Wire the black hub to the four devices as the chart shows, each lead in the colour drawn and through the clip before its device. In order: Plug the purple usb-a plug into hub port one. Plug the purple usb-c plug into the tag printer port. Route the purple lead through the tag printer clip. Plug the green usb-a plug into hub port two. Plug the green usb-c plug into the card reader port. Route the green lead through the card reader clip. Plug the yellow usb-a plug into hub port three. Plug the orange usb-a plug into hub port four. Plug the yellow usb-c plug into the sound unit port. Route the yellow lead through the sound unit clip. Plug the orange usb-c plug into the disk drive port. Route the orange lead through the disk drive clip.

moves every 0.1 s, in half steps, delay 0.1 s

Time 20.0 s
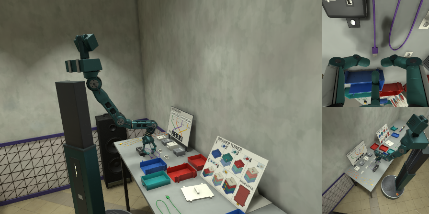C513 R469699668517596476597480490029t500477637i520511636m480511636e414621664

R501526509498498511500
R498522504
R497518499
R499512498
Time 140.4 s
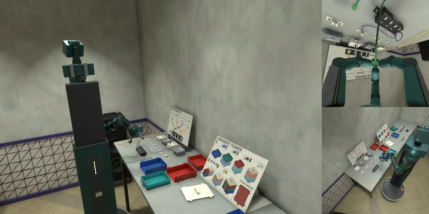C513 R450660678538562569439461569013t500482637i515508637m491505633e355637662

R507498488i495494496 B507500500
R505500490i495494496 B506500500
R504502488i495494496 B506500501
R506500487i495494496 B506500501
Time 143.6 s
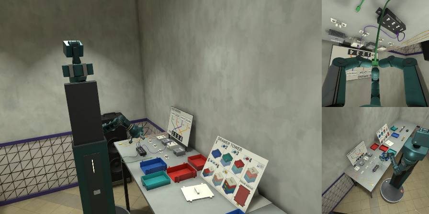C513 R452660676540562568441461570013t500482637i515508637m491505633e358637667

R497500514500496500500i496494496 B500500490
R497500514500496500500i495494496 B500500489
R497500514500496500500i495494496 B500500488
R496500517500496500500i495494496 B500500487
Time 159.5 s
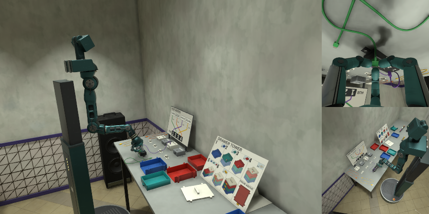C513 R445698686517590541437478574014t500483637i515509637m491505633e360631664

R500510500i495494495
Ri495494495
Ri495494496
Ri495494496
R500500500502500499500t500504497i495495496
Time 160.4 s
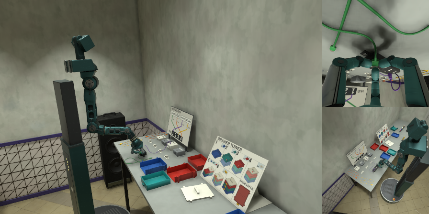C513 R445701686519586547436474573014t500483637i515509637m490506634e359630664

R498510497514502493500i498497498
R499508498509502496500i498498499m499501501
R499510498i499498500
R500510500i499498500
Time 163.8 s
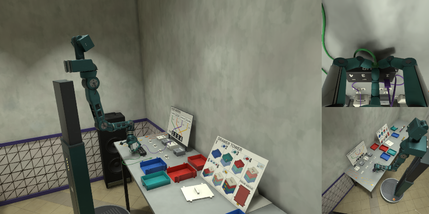C513 R432704701520598508513489599012t500484636i513508635m490506634e374630672

R507500503499498503500i490492493
R512498504i490492493
R512496504i490492493
R509494503i490492493
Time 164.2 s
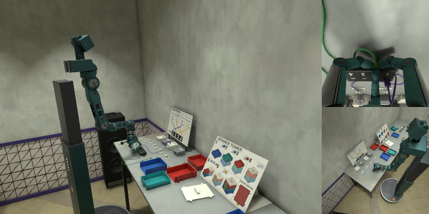C513 R433704701519598508512490599012t500484635i513508635m490506634e375630673

R510492505i490492493
R512492504i490492493
R513492506i490492493
R512492507
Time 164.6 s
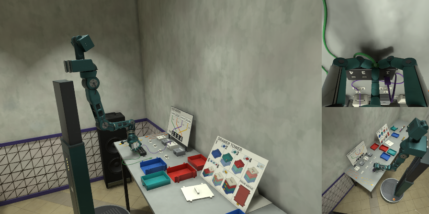C513 R433703702518598507512490599011t500484635i513508635m491505635e376630673

R512492507
R510494505t500509495i488493492m505497497
R513494506502500496500
R513494506503500493500
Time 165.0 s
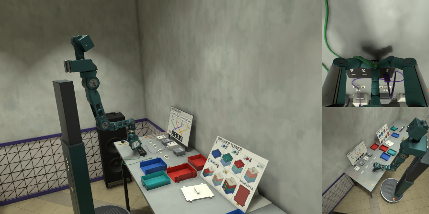C513 R434702702518598507512490599009t500484636i514508636m495503631e376630674

R513496506503500493500
R510496505504500495500t500510494i486492490
R512496507503500493500
R513496506503500493500
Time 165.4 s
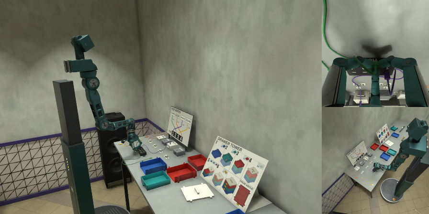C513 R435701702521597509512488599009t500484636i514508637m495503631e376630673

R512496507503500493500t500510494i486492491m504498498
R510496505503500493500
R513494506505498490500t500510494i487493491m503498498
R510494505507498488500i487493491
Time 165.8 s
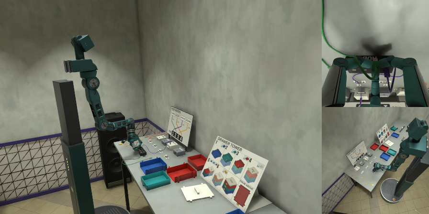C513 R436700703525596510512487598010t500484637i515508638m494503632e375630673

R507494503503500491500t500509495i488493492
R504490502m503498497
R504484502502500499500i489493492m503498498
R507482503499500503500t500508495i489494493m502499498
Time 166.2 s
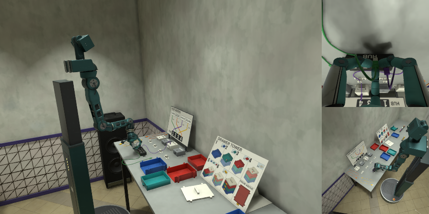C513 R436699703529595512511485598011t500484637i515508638m494504633e372630671

R514488507497498514500t500508496m502499499
R523498509496498527500t500507496i491495494m501500500
R527502511495498532500
R527504511496498534500t500506497i492495495m500500501
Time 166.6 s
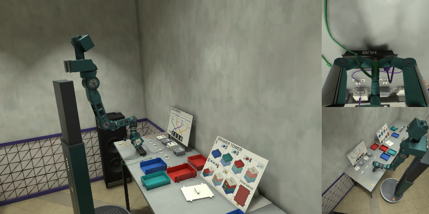C513 R439697704516598510512488599009t500484637i514508638m494503633e378629675

R527504511496500534500
R524502511494500530500t500505497m499500501
R513500506496498519500i493496496
Rm499501500
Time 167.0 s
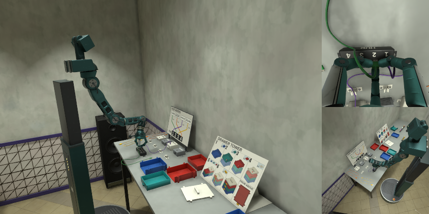C513 R444698707493600506513495599010t500484638i514508638m494504634e396623685

Rt500504498i494496497m498501501
R500498500
hold
hold
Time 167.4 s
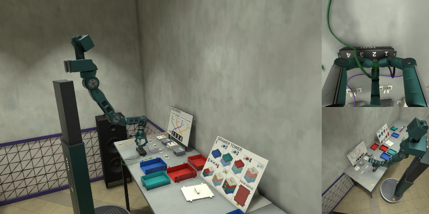C513 R444698706491599506513495599011t500484638i514508638m492505635e398622686

hold
R502500499499500510500t500506496i492495494m502499498
R502498499497498521500t500508495i489494492m505497497
R506496501496498524500
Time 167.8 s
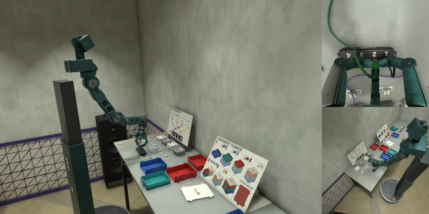C513 R444698706487599506513496599011t500484638i514508638m493504634e399621686

R506498501496498524500i489493492
R506502501t500508495
R506504501499500506500i489494493m502499498
R506506501i490494493
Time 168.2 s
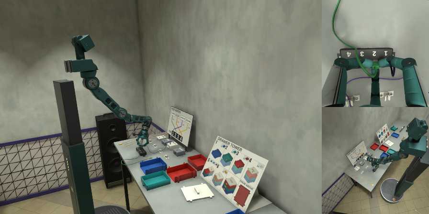C513 R445698706473596503512500599009t500485638i514508638m494503633e410614691

R507502503m501499499
R507502503
R507502503
R507502503
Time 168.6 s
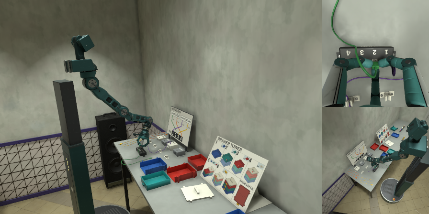C513 R446698707473596503512500599009t500485638i514508638m494503633e414610693

R508500502
R507502500
R506502498
R508502497t500507496i490494494
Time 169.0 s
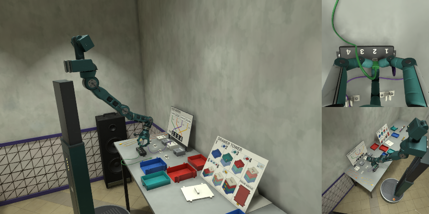C513 R446698707472596503512500599010t500485638i515508638m494504633e416608694

R508502497
R507502496
R507502496
hold
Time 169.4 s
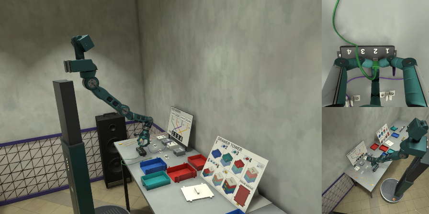C513 R447699706472596503512500599010t500485638i515509638m494504634e416608694

hold
R503502498504502488500
R501502497507504481500i490494494m501499499
R497502495505502482500
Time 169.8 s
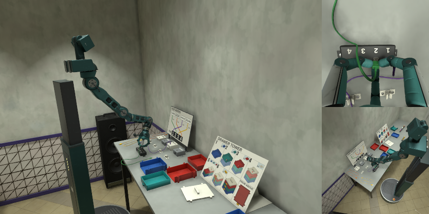C513 R447699706477597505513498599010t500485638i515509638m493504634e413612692

R499502496502500489500
R501502497500500488500t500506496
R501502497495502484500i490494494
R499504498491502482500
